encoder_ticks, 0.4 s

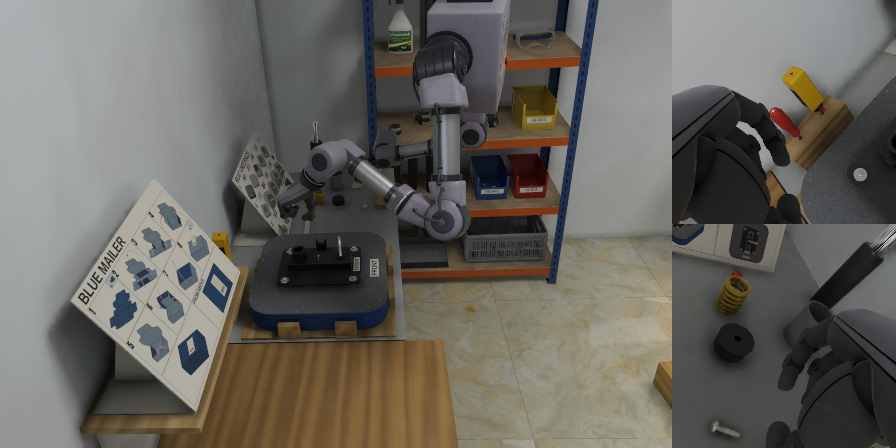R joints -11 2 86 -24 -45 44, 399 -331 96, 0 1 -100, 86 -51 0, 14, tips 16 25 109, 23 65 109, 5 44 74, -11 40 66, -27 37 60. L joints -14 25 135 16 -81 17, 390 330 338, 0 0 -100, -100 1 0, 12, tips 16 -28 108, 23 -65 109, 5 -43 74, -11 -40 66, -27 -38 59. Torso joints 647. Base. Camera -169 1554 1143, 30 -80 -52, -95 -30 -7
1924,2067,3023,1778,1536,2550,14,16,25,109,23,65,109,5,44,74,-11,40,66,-27,37,60,1886,2336,3579,2234,1129,2244,12,16,-28,108,23,-65,109,5,-43,74,-11,-40,66,-27,-38,59,647,0,0,2048

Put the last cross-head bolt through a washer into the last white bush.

1926,2067,3022,1778,1538,2551,12,16,27,109,22,65,110,5,43,74,-11,40,65,-27,38,59,1888,2335,3577,2233,1130,2243,12,16,-28,108,23,-66,109,5,-43,74,-12,-41,65,-27,-38,59,647,-39,-9,2046
